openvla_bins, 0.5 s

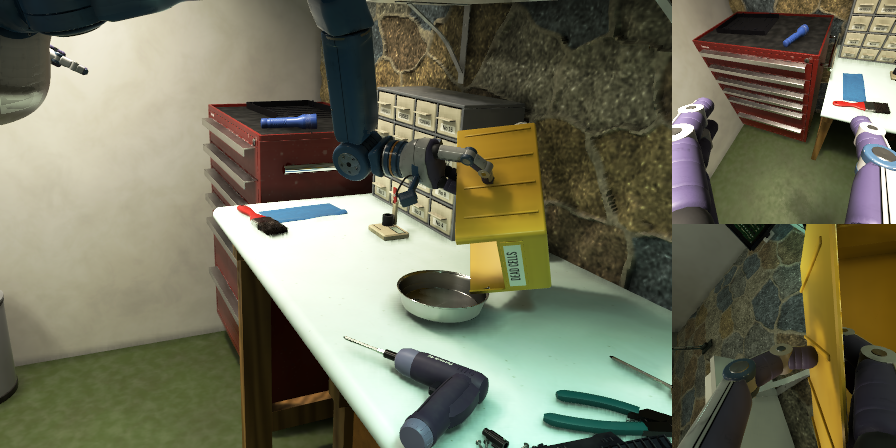R 236 -77 864, 84 17 -51, 34 58 74, 0, tips 0 19 124, 12 35 148, -12 37 147. L -597 -359 1305, 61 26 75, 66 36 -66, 126, tips 0 75 145, 12 -74 147, -12 -74 147. Camera 441, 3 -95 -32

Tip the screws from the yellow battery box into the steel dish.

121 127 130 125 131 121 0 128 128 128 128 128 128 128 128 128 128 128 128 128 128 128 255 128 128 128 128 128 128 128 128 128
